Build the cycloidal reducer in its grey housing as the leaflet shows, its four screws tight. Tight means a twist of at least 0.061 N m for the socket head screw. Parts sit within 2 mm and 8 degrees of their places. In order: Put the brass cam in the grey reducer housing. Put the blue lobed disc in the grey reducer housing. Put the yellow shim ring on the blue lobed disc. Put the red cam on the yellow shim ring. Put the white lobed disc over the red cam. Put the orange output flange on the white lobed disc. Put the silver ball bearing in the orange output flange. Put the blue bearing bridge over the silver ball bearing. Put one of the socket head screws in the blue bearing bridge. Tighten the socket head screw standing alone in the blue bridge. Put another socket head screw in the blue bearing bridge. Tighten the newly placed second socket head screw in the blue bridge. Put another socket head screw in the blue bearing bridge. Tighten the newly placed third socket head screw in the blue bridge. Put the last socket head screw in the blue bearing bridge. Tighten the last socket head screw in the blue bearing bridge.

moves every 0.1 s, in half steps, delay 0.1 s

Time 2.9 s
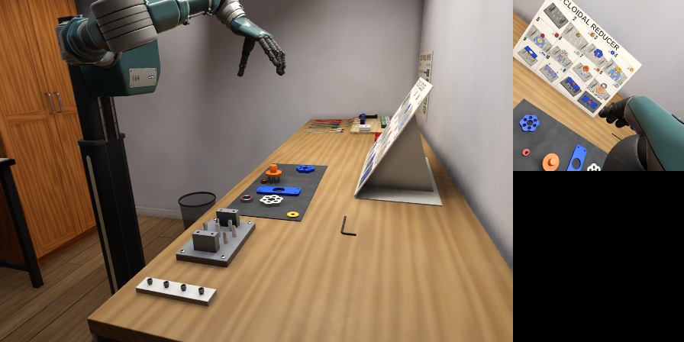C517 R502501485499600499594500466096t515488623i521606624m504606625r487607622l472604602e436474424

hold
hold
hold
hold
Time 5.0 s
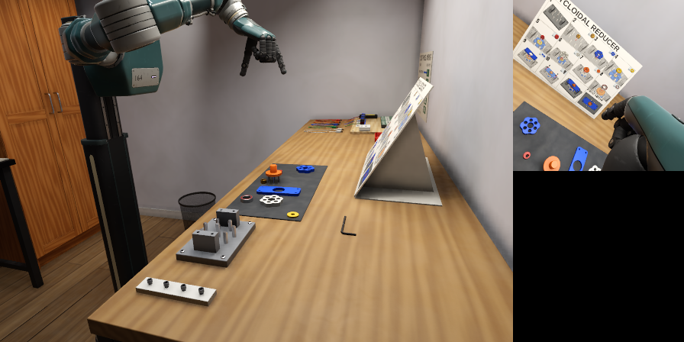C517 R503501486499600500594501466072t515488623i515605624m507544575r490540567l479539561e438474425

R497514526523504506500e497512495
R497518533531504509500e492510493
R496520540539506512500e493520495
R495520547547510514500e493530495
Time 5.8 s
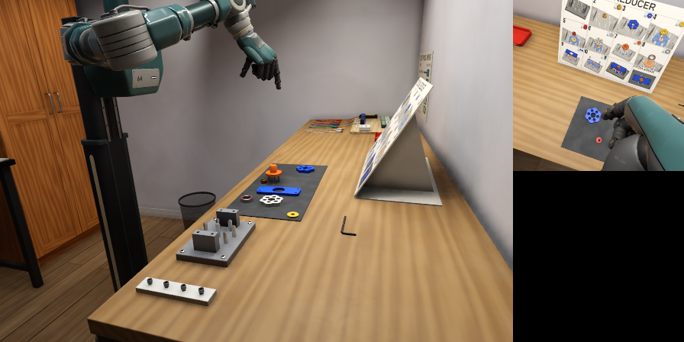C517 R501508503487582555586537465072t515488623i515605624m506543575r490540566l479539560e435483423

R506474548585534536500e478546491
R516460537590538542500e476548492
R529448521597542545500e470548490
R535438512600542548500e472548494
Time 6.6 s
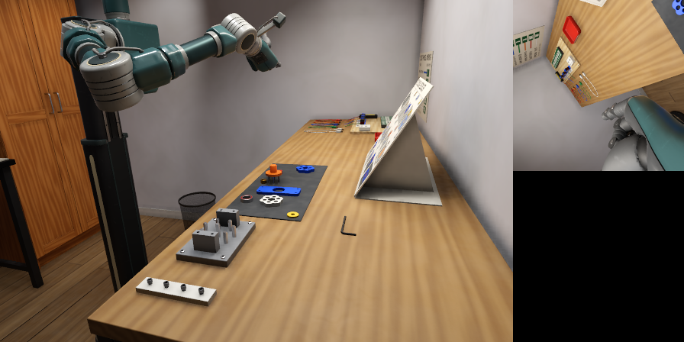C517 R511483519518462590537588530072t515488623i515605624m506543575r490540566l479539560e427502422

R524438499587522535500e499552525
R529456481585524540500e497554526
R536478469583524545500e497556529
R538502461581526549500e496554531
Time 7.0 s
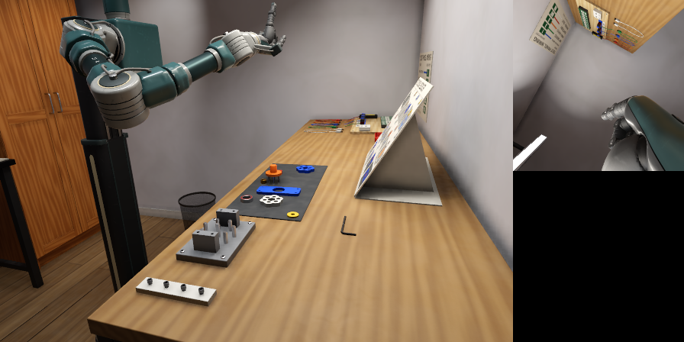C517 R518468517546424546526562574072t515488623i515605624m506543575r490540566l479539560e428511427

R537528454579526554500e492554533
R533554454574526559500e489554532
R527576460569524561500e490550534
R517596467564524564500e489546532
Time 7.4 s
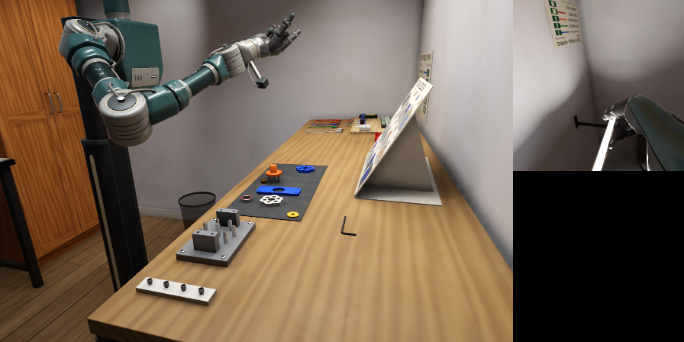C517 R528473504579440492526521594072t515488623i515605624m506543575r490540566l479539560e426522433

R504610476559524564500
R493620481556522566500
R486628473561524572500
R486630455571530574500e486520512
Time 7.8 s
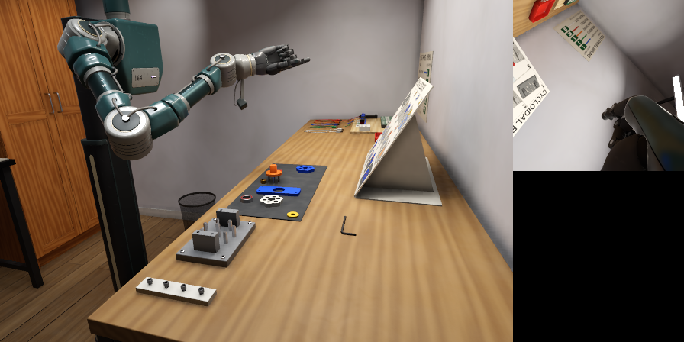C517 R530499496592495461539494592072t515488623i515605624m506543575r490540566l479539560e423531440

R483622444576534571500e487510500
R476606443575538565500e487504493
R469588453567540558500e490502494
R465574466560538553500e491500496
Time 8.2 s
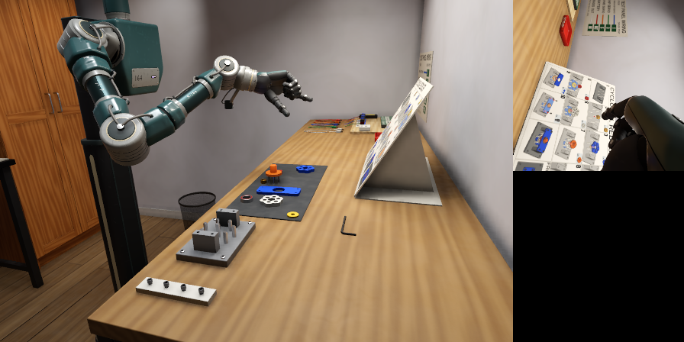C517 R526528485566563458568476570072t515488623i515605624m506543575r490540566l479539560e420535440

R461562475553536547500e491500496
R460550482546534542500e493500495
R461540486539530537500e495500494
R466530490532526533500e496500496
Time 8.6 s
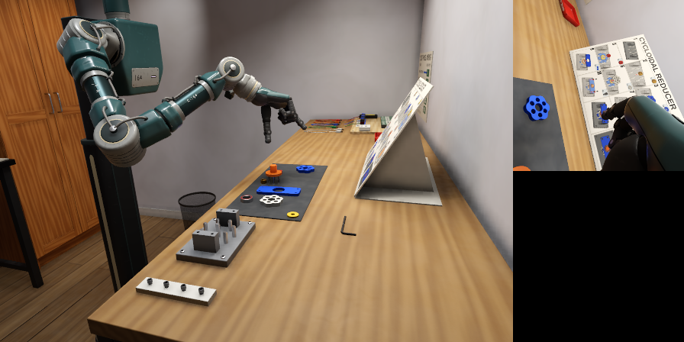C517 R516544479527594479591482539072t515488623i515605624m506543575r490540566l479539560e418535439

R472522494525520528500e497500499
R479516497520516521500e497500499
R482512500514512515500e496500497
R488506499507508510500
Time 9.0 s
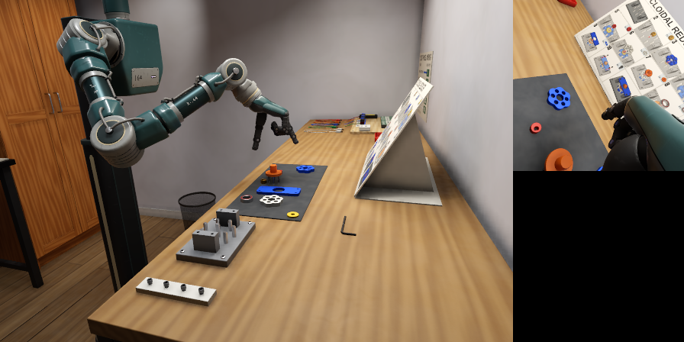C517 R509550477505600497598496521072t515488623i515605624m506543575r490540566l479539560e417535439

R494502501503504505500
hold
R499498503
hold
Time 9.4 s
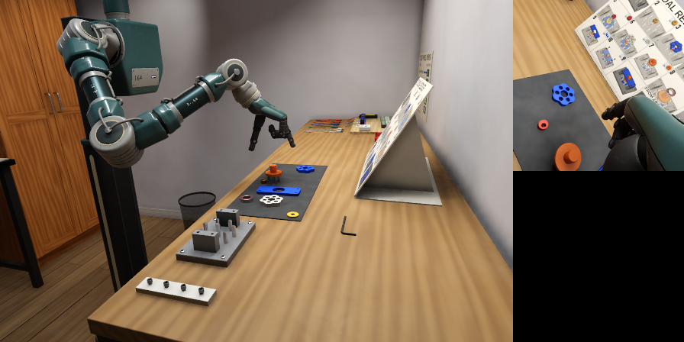C517 R508551477500600500599500517072t515488623i515605624m506543575r490540566l479539560e416535439

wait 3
R497498504
hold
hold
R499502503500504500500i500496501
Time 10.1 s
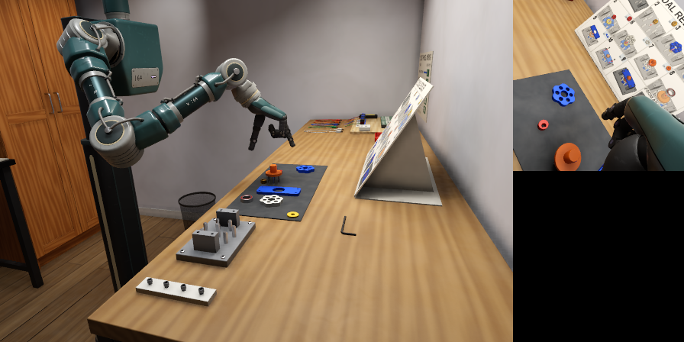C517 R507551477500600500599500517072t515488623i515605624m506543575r490540566l479539560e417535439

R499514507500526500500t500506501i500490501
R500528509500544500500t500511501i500485501
R500536509499538498500t500512501i500487500
R498536505497524499500t500513500i500487500
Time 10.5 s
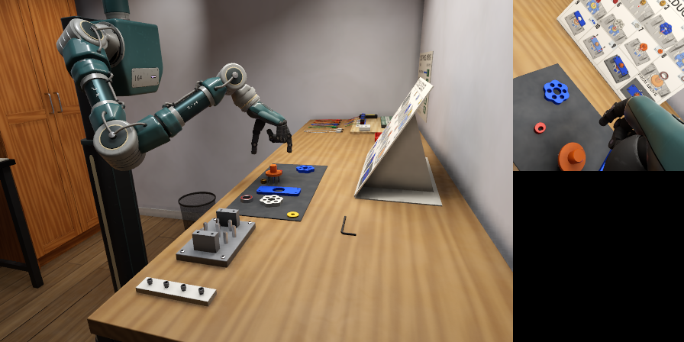C517 R508555478500600501600500496056t515496624i515591625m506543575r490540566l479539560e416538442

R499526503t500512500i500487500
R499512503500502500500t500512500i500487500
Rt500512500i500490500
Rt500511500i500495500
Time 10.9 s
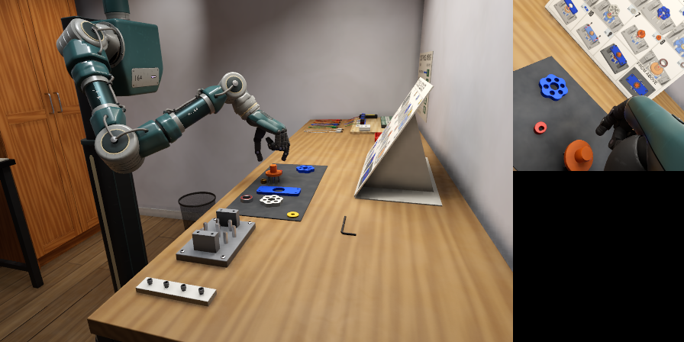C517 R508560478500600500599500489033t515512624i515575625m506543574r490540566l479539560e415541445

Rt500509500i500497500
Rt500509499i501488498m500500499r500500499l500500499
Rt500499500i500499500m500501500r499500500
R499502503t500504500i500497500m500501500r499500500
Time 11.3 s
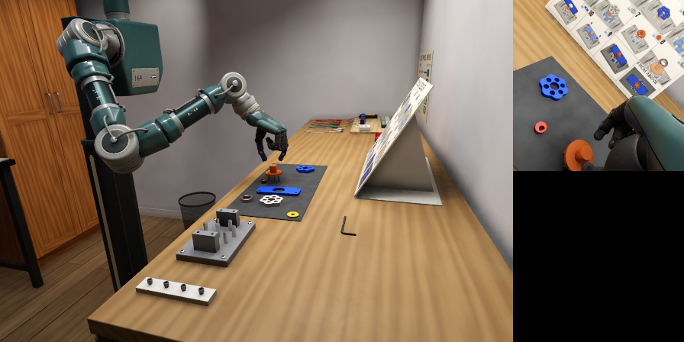C517 R508560478500600500599500489016t515524624i516566624m506543574r490540566l479539559e415541445

R498508501t500499500i499505501m500500501r500500501
R498516501
R498520501t500499500
R499520503l500500501
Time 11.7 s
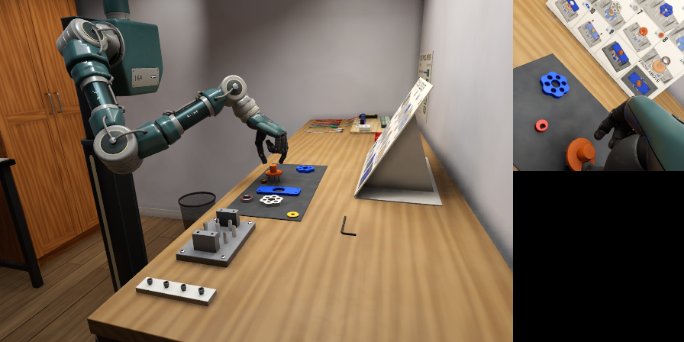C517 R507562478500600500599500489019t515523624i515570625m506544575r490540567l479539559e414541445

R501518502
R501516502r500500499
R499512503
R497508504498502501500
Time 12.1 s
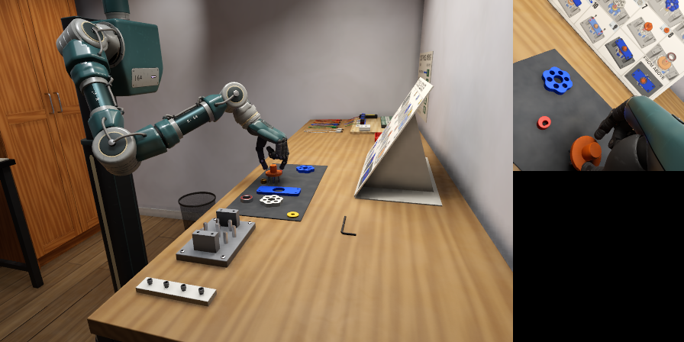C517 R508566478500600500599500489019t515523624i515570625m506544575r490540566l478539560e413542445

hold
R499500503
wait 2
Rt500505500i500495500
hold
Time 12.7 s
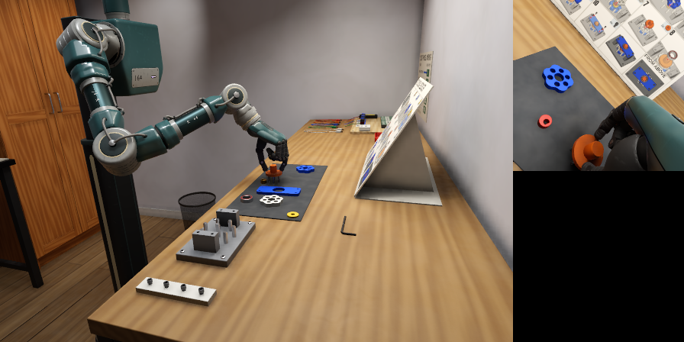C517 R508567478500600500599500488019t515523624i515570625m506544575r490540566l478539560e412543446

Rt500504500i500494500
Rt500504500i501494500
Rt500504500i501494500
Rt500504500i501494500
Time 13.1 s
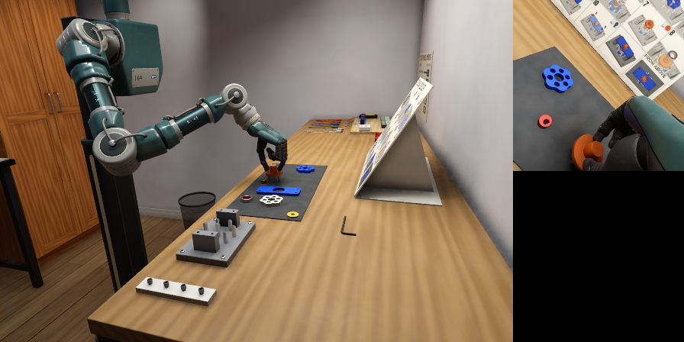C517 R508567478500600500599500488010t515528624i515564626m506544575r490540566l478539560e412543446

Rt499500500i500498500
Rt500505499i500493498m500500499l501500499
Rt501511497i502488496m500500497r500500497l501500497
Rt501515496i502486495
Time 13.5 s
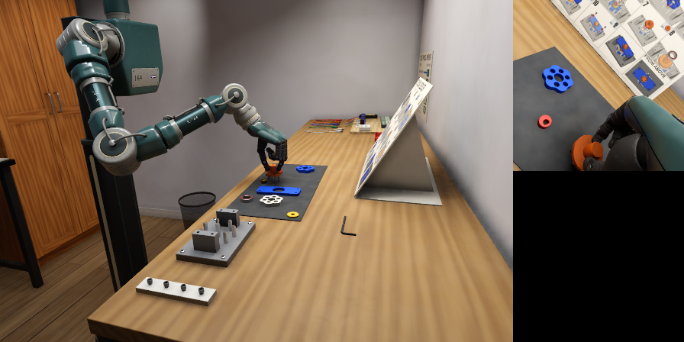C517 R508567478500600500599500488008t515529625i516561626m506544575r490540566l479539560e412543446

Rm500500497r500500497l501500497
Rt501516495i502486495m500500497r500500497l501501497
Rt502515495m500500497r500500497
Rm500500497r500500497l500500498
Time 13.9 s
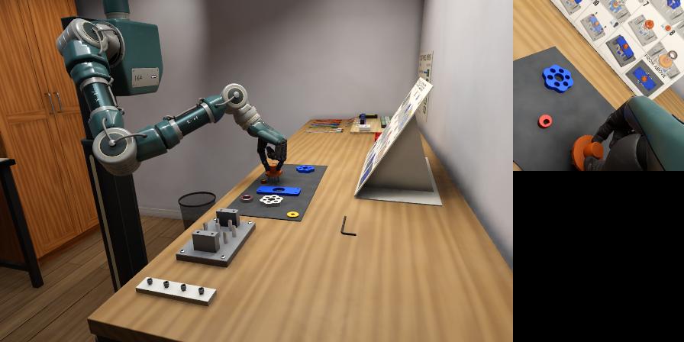C517 R508567478500600500599500488006t515531624i516560626m507544571r490540562l479539556e412543446

Rm500500497r500501497l500500498
R499488503
R499470503m500500497r500501498l500501498
R505448502
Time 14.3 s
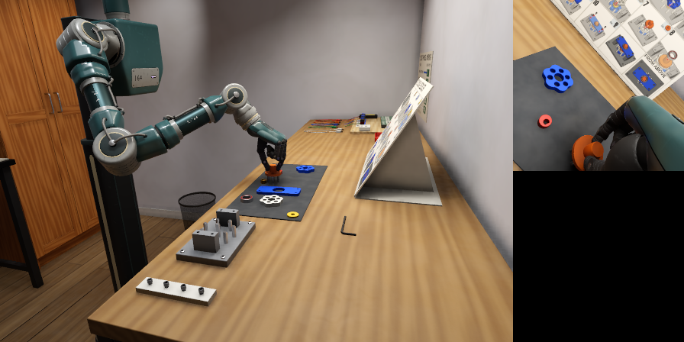C517 R508566478500600500599500488006t515531624i516560626m507544567r490541558l479540553e413543446

R517430503m500500497r499501498
R541438502
R572470500m500501498r500501499l500501499
R573508499
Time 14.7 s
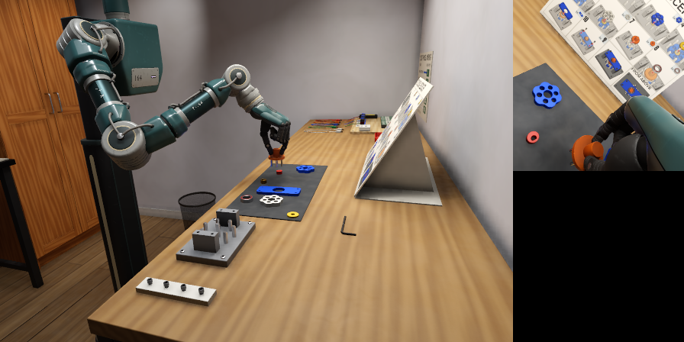C517 R512554478500600500599500488006t515531624i516560626m507544564r490541556l479540552e421538446

R549542500
R521556501
R505548502
R498532501
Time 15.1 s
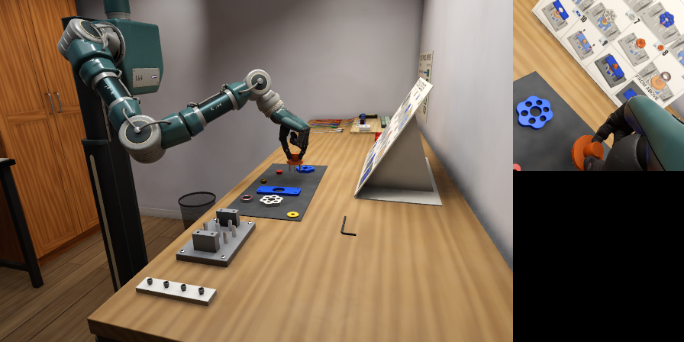C517 R524560478499600500599501489007t515531624i516560626m507545563r490542556l478541551e427537450

R499514503
hold
R499500503
hold
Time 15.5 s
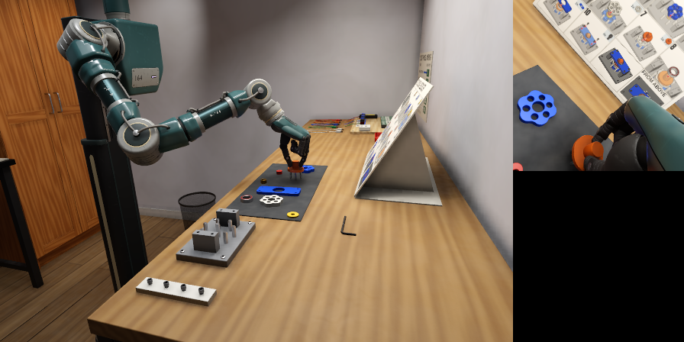C517 R524565478500600500599500488007t515531624i516560626m507545563r490542556l478541551e426538451

hold
R498504501
R498508501
R499510503
R499508503
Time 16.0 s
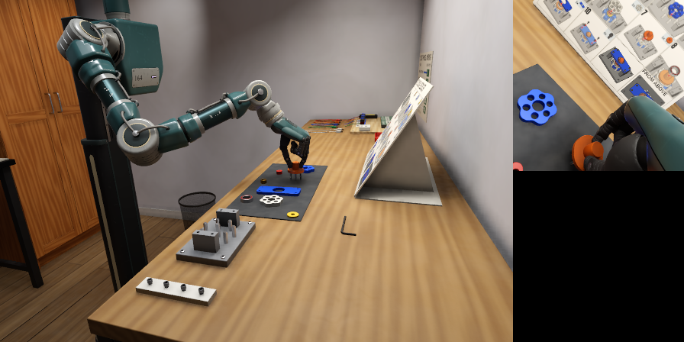C517 R524566477500600500599500488007t515531624i516560626m507545563r490542556l478541551e425539451

R497508504
R497506504
R499498503
hold
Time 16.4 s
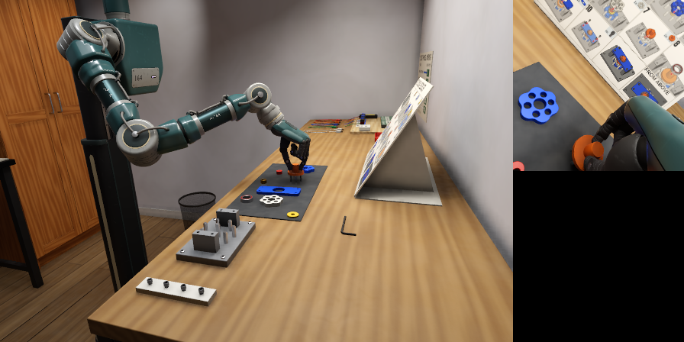C517 R524567478500600499599500488007t515531624i516560625m507545563r490542556l478541551e425539451

hold
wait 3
Rt501512497i502488496r499501500
Rt501504499i501495499r500501500
Rt500499500i500501500r500499500
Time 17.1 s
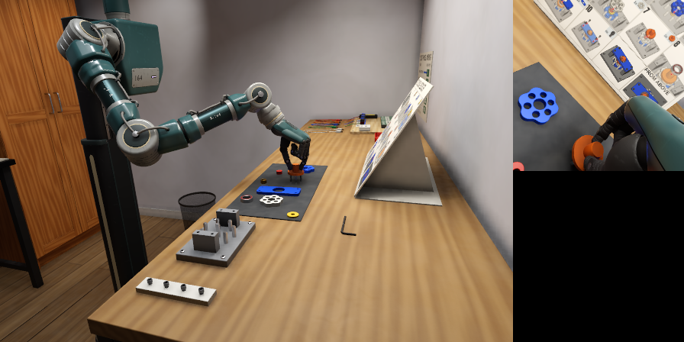C517 R524567478500600500599500488007t515531624i516560626m507545563r490542556l478541551e425539451

Rt500499500i500501500r500499500
Rt500499500i500502500
Rt500498500i499502500
Rt500496500i499504500
hold
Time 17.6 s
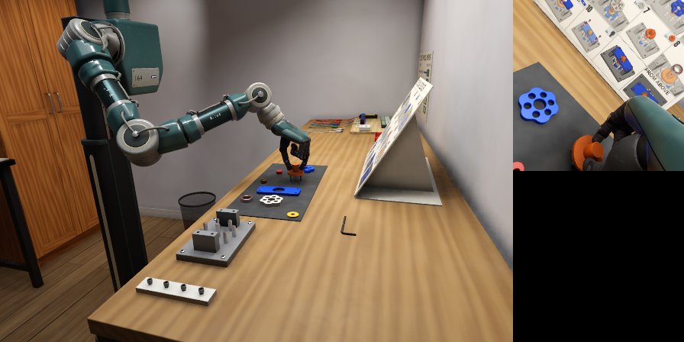C517 R524567478500600500599500488012t515527624i515563626m507545563r490542556l478541551e425539451

Rt500499500i500504500m500500502r500499502l501498502
Rt500501500m500499507r500499506l500498505
Rm500499505r500499505l500499504
R498492501m500498505l500500502
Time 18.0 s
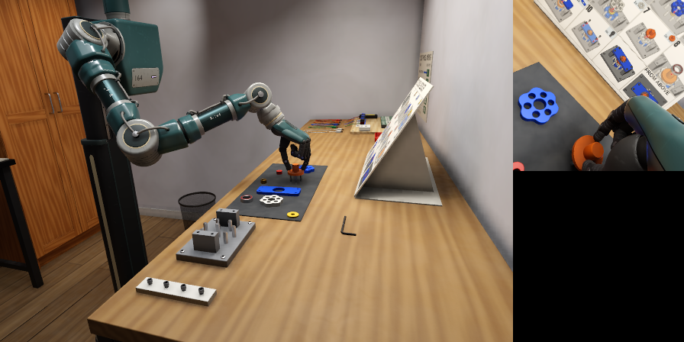C517 R524567478500600500599500488015t515526624i515567626m507544567r490540560l478539554e425539451

R496484502m500499504r500500502l501500502
R499472503m499499504r500500502
R499464503r500500502
R499458503m500501502r500500502l500500502
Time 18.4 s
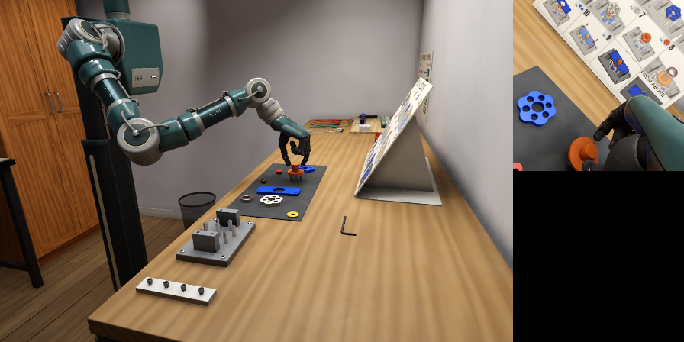C517 R524563478500600500599500488014t515526624i515568626m506542572r490540563l479539557e426538451

R499456503r500500502
R498470501r500500502l500500502
R499488503
Rm500500501
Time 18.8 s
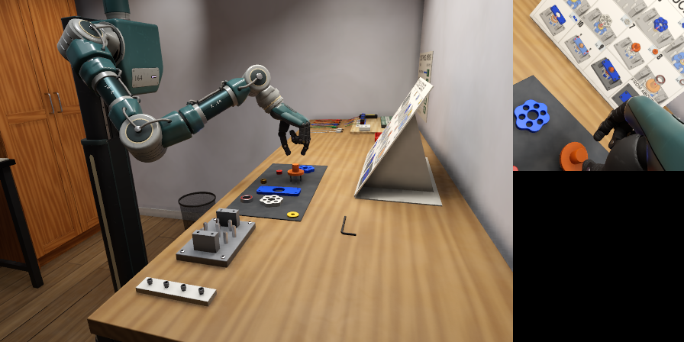C517 R524556477500600500599500488015t515526624i515568626m507543574r490540566l479539559e428536450

hold
R496498502500496500500t500498500i500501499
R483498502500476500500i500502499
R464496500500452500500i500502500
R457496499502440499500
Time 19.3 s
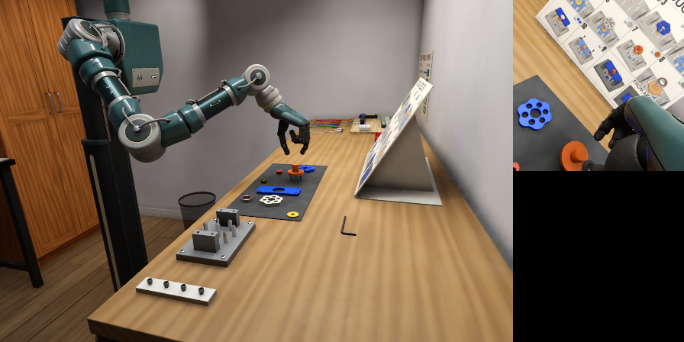C517 R522556478499600499600501496016t515525624i515568625m507543574r490540566l479539559e427536448

R459496498502436499500
R461498502502434499500
R462498501502434499500
R462500501502436499500
